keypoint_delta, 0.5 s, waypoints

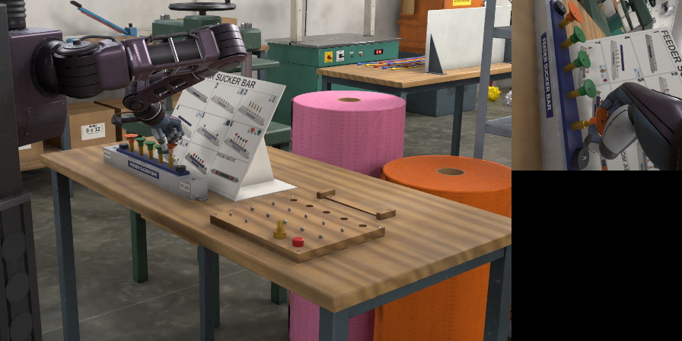R -210 461 1807, 33 94 0, 19 -7 98, 5, tips 15 25 91, 15 48 92, 5 38 56, -8 35 50, -18 34 45. Base. Camera 550, 0 27 96, 100 0 0

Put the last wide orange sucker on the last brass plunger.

R502506502502499504500499495t500502499i501495497m500500500r500500500l500500499 B500500500
